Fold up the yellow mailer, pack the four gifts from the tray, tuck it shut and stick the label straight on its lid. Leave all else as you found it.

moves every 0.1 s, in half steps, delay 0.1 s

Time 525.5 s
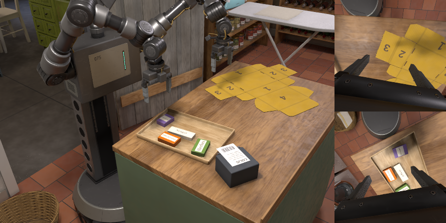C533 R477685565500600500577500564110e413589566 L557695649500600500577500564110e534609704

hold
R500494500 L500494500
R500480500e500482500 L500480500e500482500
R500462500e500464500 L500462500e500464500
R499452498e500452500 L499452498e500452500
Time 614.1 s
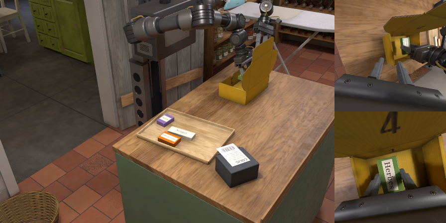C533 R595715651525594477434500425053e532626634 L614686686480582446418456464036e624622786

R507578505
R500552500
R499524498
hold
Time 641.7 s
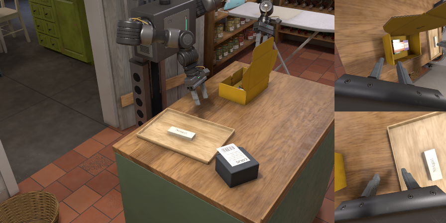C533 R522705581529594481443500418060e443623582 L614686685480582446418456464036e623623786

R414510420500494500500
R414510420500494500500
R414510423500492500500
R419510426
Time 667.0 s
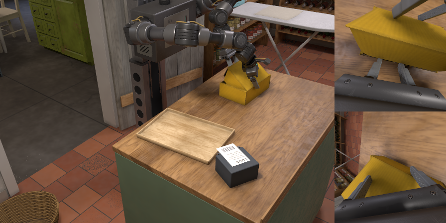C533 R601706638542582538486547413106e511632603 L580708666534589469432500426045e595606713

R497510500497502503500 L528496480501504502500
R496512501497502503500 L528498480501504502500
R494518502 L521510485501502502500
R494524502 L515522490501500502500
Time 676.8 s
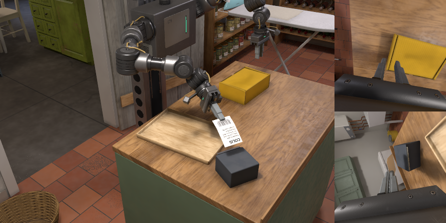C533 R538685517536538415485593535000e448648578 L609691669504600497431500428024e606602732

R513498528500484500500
R527498555500468500500 L500500500
R531498570500460500500
R531498573500460500500
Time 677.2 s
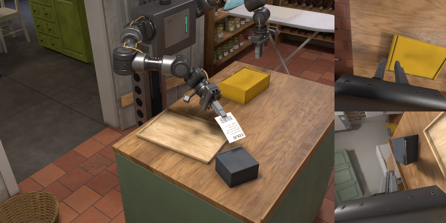C533 R543685526550538422479593531000e442648578 L609691669504600496431500428024e606603731

R531498573500460500500
R534498576500460500500e471500503
R532498574500458500500e471496506
R531498573500458500500
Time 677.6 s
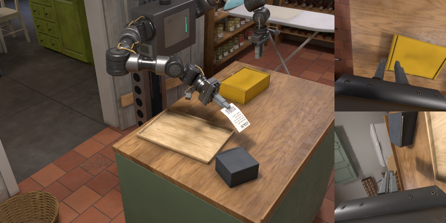C533 R549685541569538439471593524000e436648578 L609692669504600497431500428024e606603731

R528496573502460499500
R529496574502460499500
R529496574500460500500
R528498575500460500500
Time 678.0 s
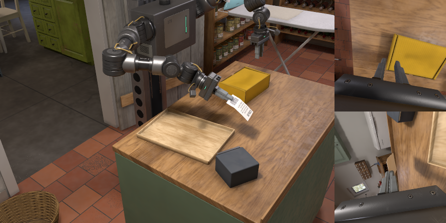C533 R555684555584538460465593516000e433649579 L609691669504600496431500428024e606603731

R529498577500460500500
R526498577500460500500
R528498578500458500500e512496498
R526498577502458499500e512494498
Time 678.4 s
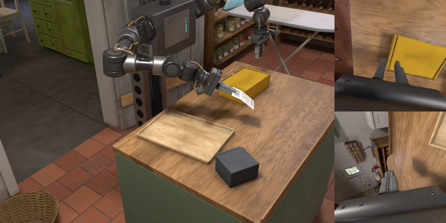C533 R560684571591538485462593505000e434649579 L609691669504600496431500428024e606603731

R529500583502460499500
R531504591500460500500
R534504602500460500500
R532508606500460500500
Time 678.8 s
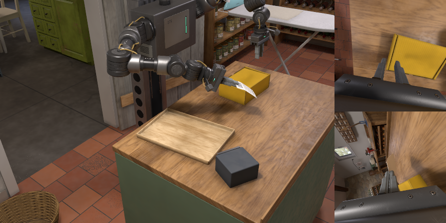C533 R566684589592538511463593495000e440649578 L609691669504600496431500428024e606603732

R533508610500460500500e554496497
R534508609500460500500
R534508609500460500500
R532512608500460500500
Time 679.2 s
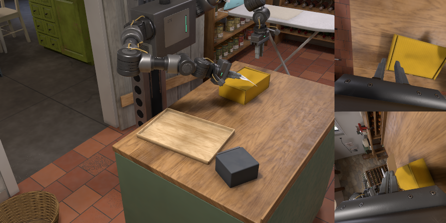C533 R573686611585538536465593485000e452649577 L609691669504600497431500428024e606602731

R532508608500460500500
R530508607500460500500
R530508607500460500500e584498514
R528508598500462500500e579494515
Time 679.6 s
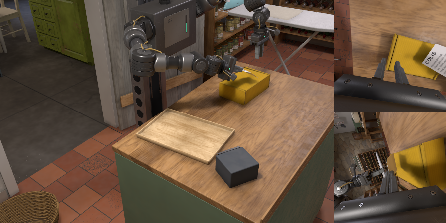C533 R580688633572538559471593475000e468650579 L609691669504600497431500428024e606602731

R518504563500476500500
R506500526
hold
hold
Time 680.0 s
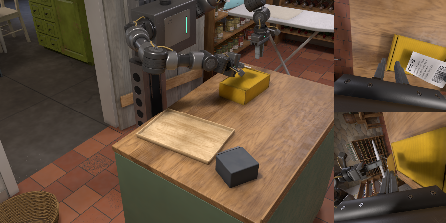C533 R582688642565538566474593472000e475650581 L609691669504600496431500428024e605603732

hold
hold
hold
R502500499
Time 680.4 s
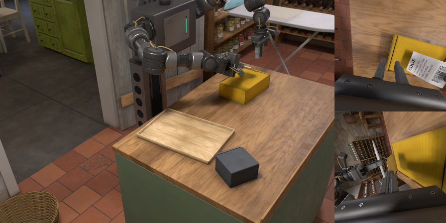C533 R582688641565538566474593473000e475650581 L609692669504600496431500428024e606603732

hold
R500500500
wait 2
R505518506501498502500 L497504500500500500490
R509534511503498500500 L496510498
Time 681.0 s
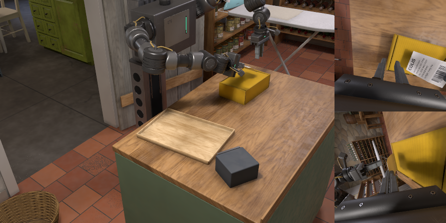C533 R582689641565538566474593473000e476650581 L609692669504600496431500428024e606603731

R508542509
R504538502 L496506495
R495538494 L470508470
R487542490 L442514442
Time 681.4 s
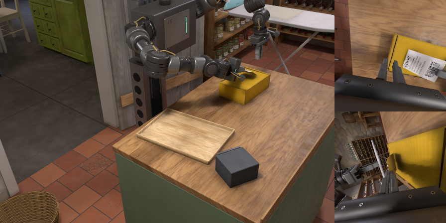C533 R584697643564537567474593473000e477656582 L608693668504600496431500428014e605604729

R483546485 L425524424
R485550484 L424532420
R492532491 L433550431
L447564445
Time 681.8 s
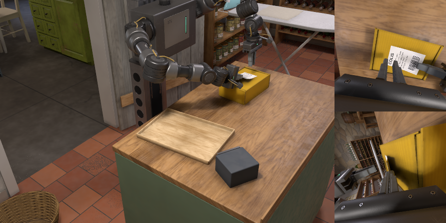C533 R580706640564537567474593474000e475661581 L594699653504600497431500428014e597610713

R501500502 L470564470e485538456
R501500502500500500510 L488554489
L499530498
L500514503
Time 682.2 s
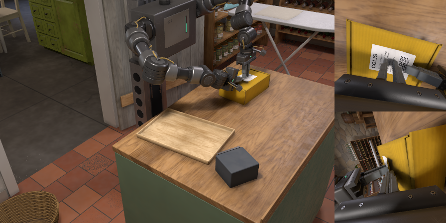C533 R581707640564537567474593473000e475661582 L588710647504600497431500428014e595616707

hold
R497498497
R491494489
R481488480
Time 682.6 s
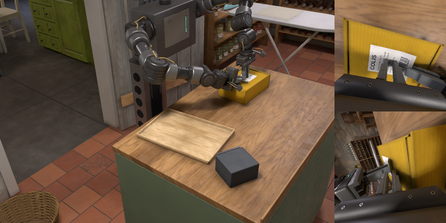C533 R581706640564537567474593474010e475661581 L588710647504600496431500428014e595616707

R473484470
R470482470 L503504503
R463468458 L503492503
R449450446498498501530e439460485 L501482502500502500534
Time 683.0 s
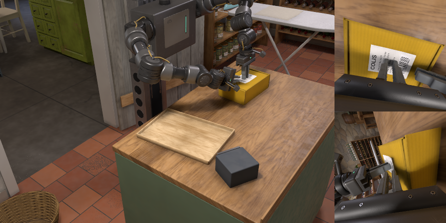C533 R575703634564537567474593474010e467658579 L588710647504600496431500428014e595616707

R441434440e430448487 L501480502
R445430445500500500500
R464452465
L500506500
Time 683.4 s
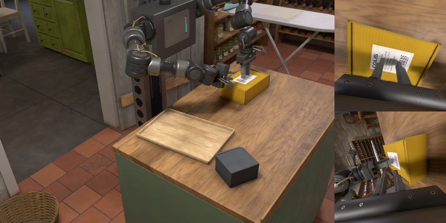C533 R564691623564537567474593473034e454650578 L588707648504600496430500428047e595614708

R502500499 L502516499
L503524500
L501518502
L498506501
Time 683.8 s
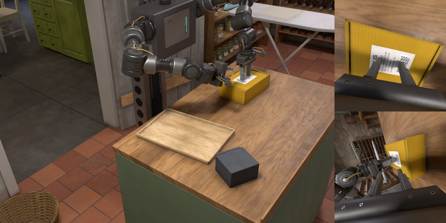C533 R564690622564537567474593473040e454650578 L588710647504600496430500428048e596616707

L498494501
L498482501500500500536
L500480500
hold
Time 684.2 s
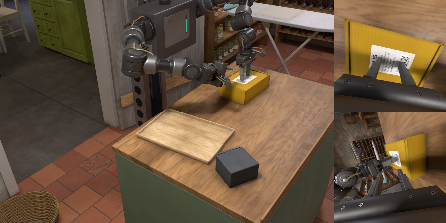C533 R564690622564537567474593473040e454650578 L588708647504600496430500428048e595614708

hold
hold
hold
hold
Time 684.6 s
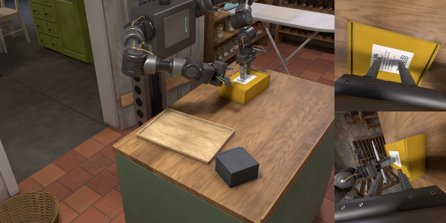C533 R564690622564537567474593473040e454650578 L588708647504600496430500428059e595614708

hold
hold
hold
L500502500
L500514500
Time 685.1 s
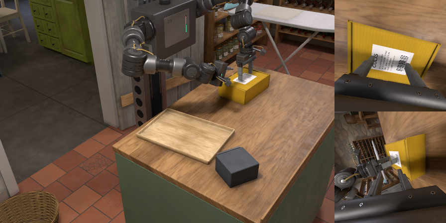C533 R564690622564537567474593473040e454650578 L588708647504600496430500428084e595614708

L500524500
L501520502
L501508502
hold
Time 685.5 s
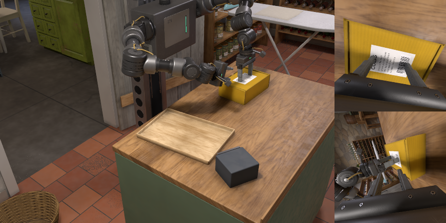C533 R563690622564537567474593473040e454650578 L588710647504600496430500428084e596616707

hold
L501466502
R499496498500500500513 L502428506
R488482494 L503408526
